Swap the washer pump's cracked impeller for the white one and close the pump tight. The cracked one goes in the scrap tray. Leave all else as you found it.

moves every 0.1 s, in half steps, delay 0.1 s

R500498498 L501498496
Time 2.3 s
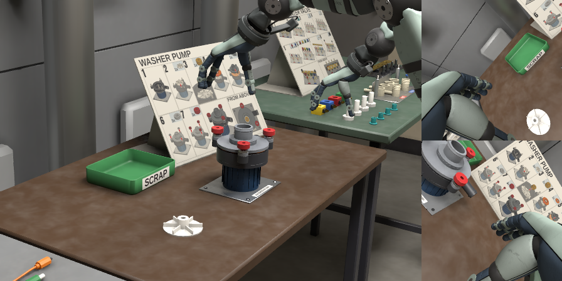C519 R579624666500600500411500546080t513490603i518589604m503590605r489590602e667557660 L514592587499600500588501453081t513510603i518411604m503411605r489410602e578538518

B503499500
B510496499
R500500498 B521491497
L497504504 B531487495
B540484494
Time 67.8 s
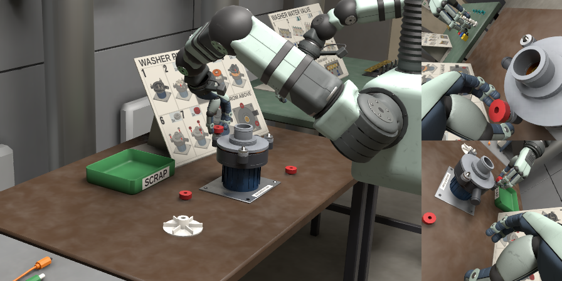C519 R558625700500600500415500448053t513506605i520572606m506572605r491534555e646557704 L508635655500600500427500431035t512485604i520437605m505437605r492466555e516565579

L503498496502622500500t501498500i500502500m500501500
L503498494500622500500t501495500i500505500m500505500
L503498494498614500500
L503498496498572500500t500496500i500505500m500505500
L501498496500520500500t500496500i500505500m500505500
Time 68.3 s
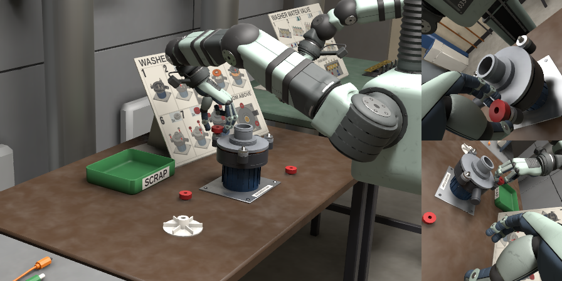C519 R558625700500600500415500448053t513506605i520572606m506572605r491534555e646557704 L509635655500600500404500530027t513481604i520441605m505441605r492466555e523578602

L501500494500454500500t500501500i499500500m500505500
L501500494500404500500t500498500i499502500m500501500
L499498494500380500500t501492498i499503499m500502498r500500499
L499498496500376500500t501487497i499507498m500505497r500500497
L500498498500374500500t501487497i499507498m500507497e473462392
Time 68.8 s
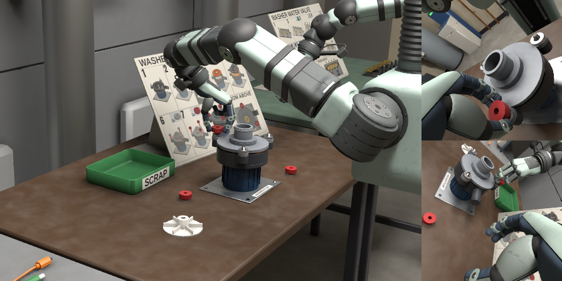C519 R558625700500600500415500448053t513506605i520572606m506572605r491534555e646557704 L509635655500600500402500479024t513479604i520443606m505442606r492466555e518570590

L500496498500376500500i499508498m500509498
L500496498500378500500r500500498
L500498498500378500500r500500498
L500498498500376500500r500500498
L500498498500378502500e525466506
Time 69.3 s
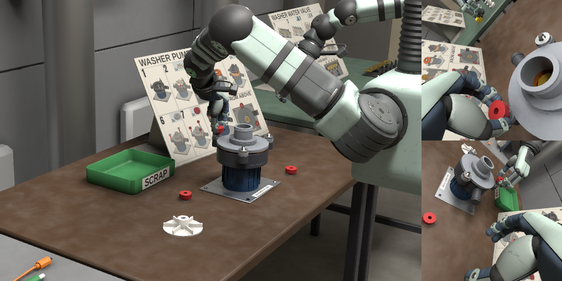C519 R558625700500600500415500448053t513506605i520572606m506572605r491534555e646557704 L509635655500600500487500401022t513478604i520444605m506443605r492466551e516559566

L500498498498378502500r500500498
L501498496500376500500
L501498496500376500500
L499498496500376502500t500489497i499506498m499507497r499499499
L499498496498378502500t500488496i499507498
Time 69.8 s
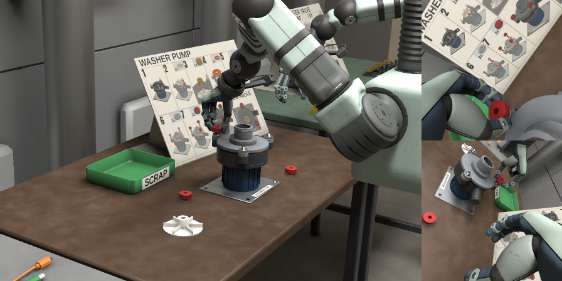C519 R558625700500600500415500448053t513506605i520572606m506572605r491534555e646557704 L509634655501600500583500444022t513478604i520444605m506443605r492466548e531551586

L501498496500384502500t500492498i499504499m500505498
L501498496500426500500t500497500i500501500m500501500r501500500
L501498494500480500500t501500500i500499500m501499500r501501501
L501498494500544500500t501500500i500499500
L501498494500594500500t501500500i500499500m500499500
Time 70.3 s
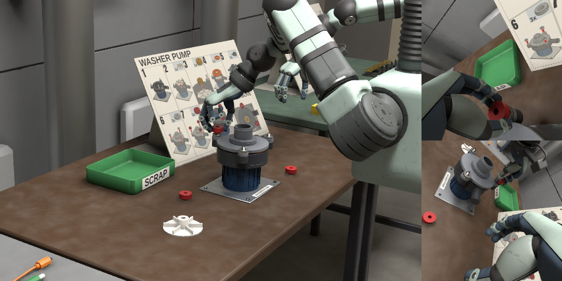C519 R558625700500600500415500448053t513506605i520572606m506572605r491534555e645557704 L509634655500600500600500501025t513480605i520443605m506442605r492465548e539553597

L501498494502618498500t499501500i500499500m500499500
L501500496502624498500t499503500i500497500m500497500
L502500498502624498500t499505500i500495500m500495500r500500502
L502498500502624500500t499504500i500495500r500500504
L500496500504624501500i500497500r500501505
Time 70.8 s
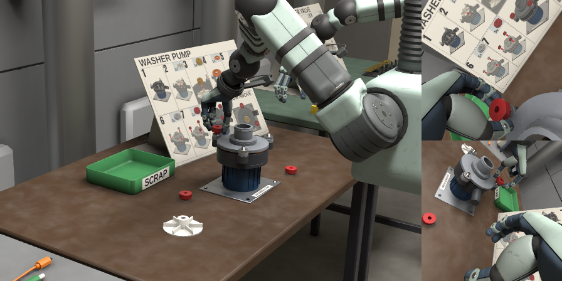C519 R558625700500600500415500448053t513506605i520572606m506572605r491534555e646557704 L509635654500600499551499414032t513483605i520438605m506438605r492466550e522553571

L500496498504624499500i500499500
L501498496502624498500i500501500r500500503
L500498498502624498500
L500500498502624498500
L500500498502622500500
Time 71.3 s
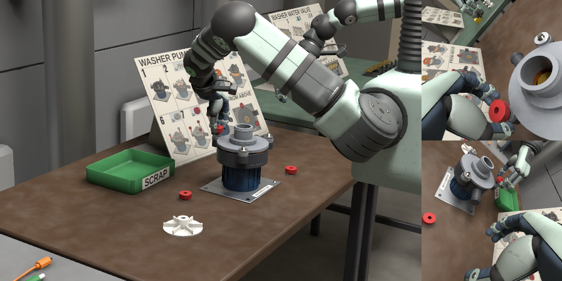C519 R558625700500600500415500448053t513506605i520572606m506572605r491534555e646557704 L509634655500600500444500417035t513484605i520437605m506436605r492466555e516563575

L500500498502622500500
L503498496500624500500t500498500i500502500m500502500
L503498496498622500500t500495500i500505500m500505500
L503498496498612500500t500495500i500505500
L503500494500574500500t500495500i500505500m500505500
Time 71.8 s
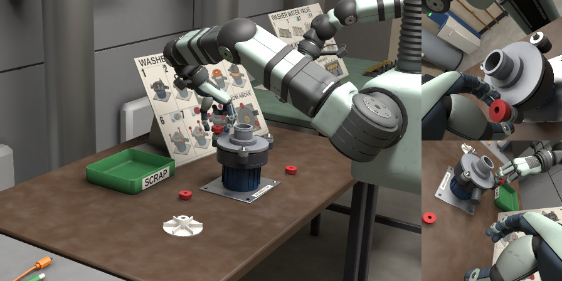C519 R558625700500600500415500448053t513506605i520572606m506572605r491534555e646557704 L509634655500600500401500512030t513482605i520440605m506439605r492466555e522576600

L501498494500528500500t500496500i500505500m500505500
Lt500501500i500501500m500505500
Lt500497499i499502499m500502499
L501500496500492500500t501491498i499504499m499504498r499500499
L501500496500450500500t501485496i499507498m499506497r500500497
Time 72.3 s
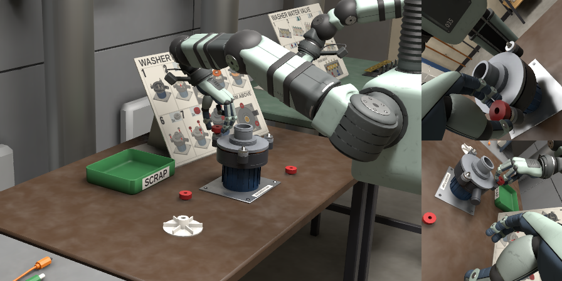C519 R558625700500600500415500448053t513506605i520572606m506572605r491534555e646557704 L509634655500600500406500534025t513480605i520442606m506443606r492466555e523578603

L501500494500404500500t502485496
L501498494500380500500i499508498m500507497
L503498494500378500500m500507498r500500498
L503498496500376500500r500500498e474460395
L502498498500376500500r500500498
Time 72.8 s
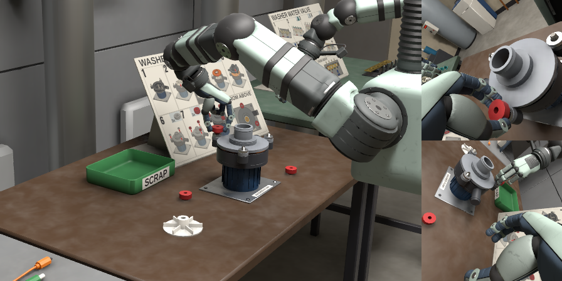C519 R558625700500600500415500448053t513506605i520572606m506572605r491534555e646557704 L509635655500600500415500448022t512478604i520444605m505443605r492466552e516564579

L503498496500378500500
L502498498500376500500r500500498
L502498498500376500500
L502498498498376500500
L502500498498376500500r500499498
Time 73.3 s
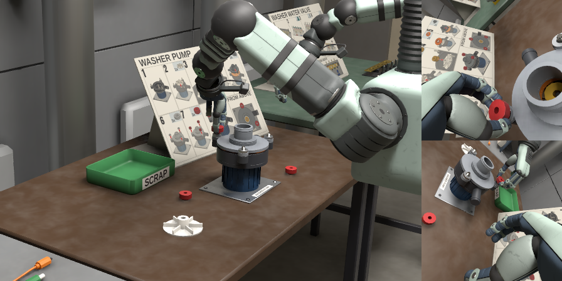C519 R558625700500600500415500448053t513506605i520572606m506572605r491534555e646557704 L509634655500600500510500400022t512478604i520444605m505443605r492466549e519556567

L500500498500378502500e555466576
L500500498500378502500
L500500498498378502500
L500498498498378502500r499499500
L500498498500386502500t502489498i499505499m500504499
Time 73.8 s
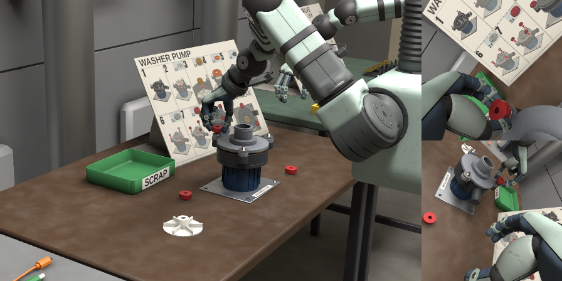C519 R558625700500600500415500448053t513506605i520572606m506572605r491534555e645557704 L509634655500600500593500464022t512479604i520444605m505444605r492465547e536551592

L500498498500424502500t501496500i500502500m500501500r500499500
L501498496500478500500t500500499i500499500m500499500r501501500
L501500496500544498500t501500500
L501500496500596498500t501500500i500498500m500499500e443476416
L501500494500618500500t500501500m500499500
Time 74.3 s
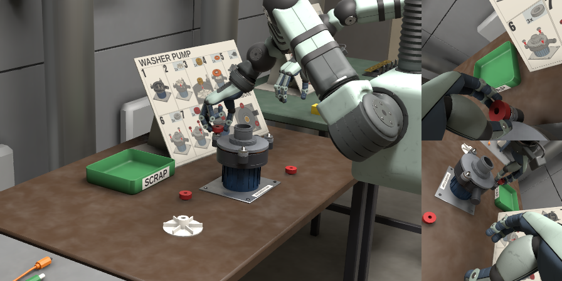C519 R558625700500600500415500448053t513506605i520572606m506572605r491534555e645557704 L509634655500600500599500484026t513481604i520443605m505442605r492465547e536551592

L503500496502622498500t500503500i500497500m500497500
L502498498502622498500t500504500i500495500m500494500r500500502
L500498498502622498500m500495500r500501505
L500498498502624498500m500497500r499500506e441548436
L500498498502624498500i499500500r499501505
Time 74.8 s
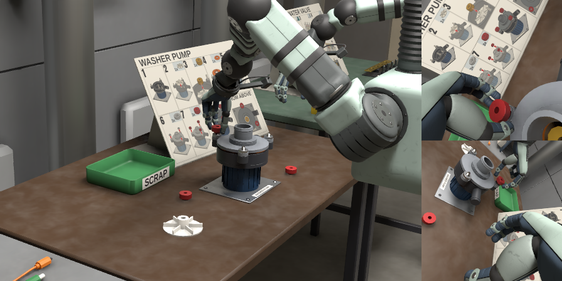C519 R558625700500600500415500448053t513506605i520572606m506572605r491534555e646557704 L509634655500600499530499405035t513484605i521437605m505437606r492466550e519556567

L498500498502622498500r500500504
L498500498502624500500r500500502
L500500498502624500500
L502500498500622500500r500500501
L503500496500624500500
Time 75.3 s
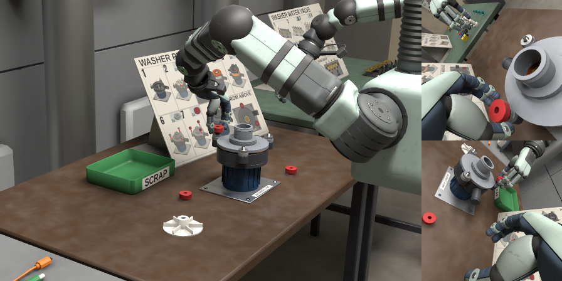C519 R558625700500600500415500448053t513506605i520572606m506572605r491534555e646557704 L509634655500600500436500423035t513485605i520437605m505437606r492466555e515563574

L503498496500622498500t500498500i500502500m500502500
L503498494500622498500t500495500i500505500m500506500
L503500494498614500500t500495500i500505500
L503500494498570502500t500495500i500505500m500506500
L503498496500518500500t500496500i500505500m500501500
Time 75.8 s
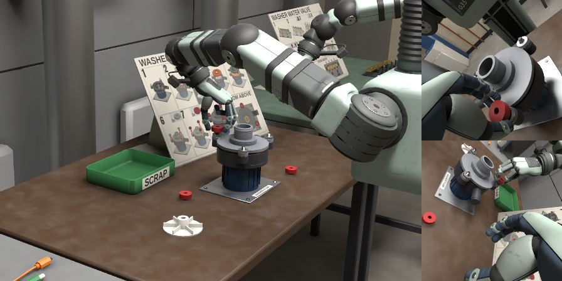C519 R558625700500600500415500448053t513506605i520572606m506572605r491534555e646557704 L509634655500600500405500530026t513480605i520441606m505441606r492466556e523577602

L499498494500454500500t500499500i500501500m500501500
L499498494500404500500t500494499i500503499m500503499r500500499
L501498494500380500500t501488497i499505498m500506498r500500497
L501498496500376500500t502485496i499507498m500508497
L502498498500376500500t503487496e474462397
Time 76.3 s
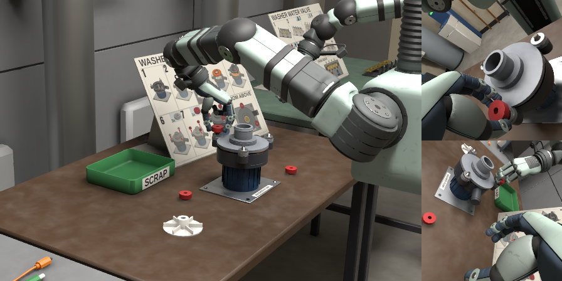C519 R558625700500600500415500448053t513506605i520572606m506572605r491534555e646557704 L509635655500600500405500468023t511478604i520443605m505442606r492466554e517567584

L502496498500374500500t504486496i499508498m500509497r500500498
L501496496500378500500r500500498
L500498498500378500500r500500498
L502498498498378500500r500500498e514472474
L503498496498378500500
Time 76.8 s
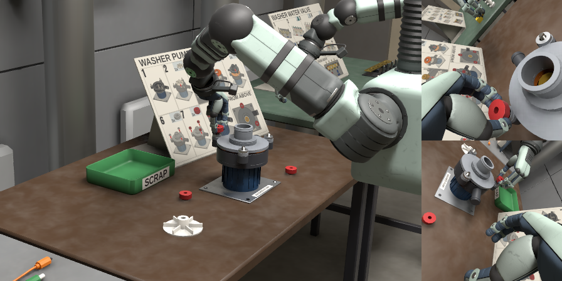C519 R558625700500600500415500448053t513506605i520572606m506572605r491534555e646557704 L509635655500600500487500401022t513478604i520444605m505444605r492466551e516559566

L503498496500378502500r500500498
L502498498500376502500
L502498498498378502500
L500498498498376502500r500499499
L500498498500378502500e572514619
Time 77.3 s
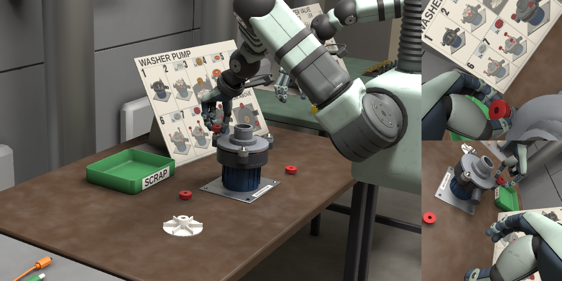C519 R558625700500600500415500448053t513506605i520572606m506572605r491534555e646557704 L509634655500600499583499444022t513478604i520443605m505444605r492466549e532550586

L502498498500384502500t501489498i499506499m500505499
L502498498500426500500t500496499i500502499m500502499
L503498496500478500500t500499500i500499500m500499500r500501501e522504524
L501498494500544500500t501500500i500499500
L501498496500594500500t501500500i500498500m500499500
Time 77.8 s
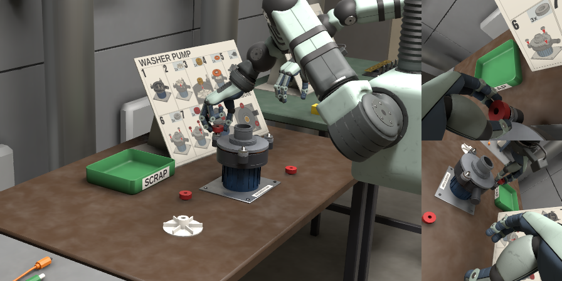C519 R558625700500600500415500448053t513506605i520572606m506572605r491534555e645557704 L509634655500600500600500502025t512480605i520443605m505443605r492466549e540552597

L501500496500620498500t500501500m500499500
L501500496500622498500t500503500i500497500m500497500
L503500496500622498500t500505500i500495500m500494500r500500502e422524394
L502498498502622498500i500496500m500495500r500500504
L500498498502622498500t500502500r500500505
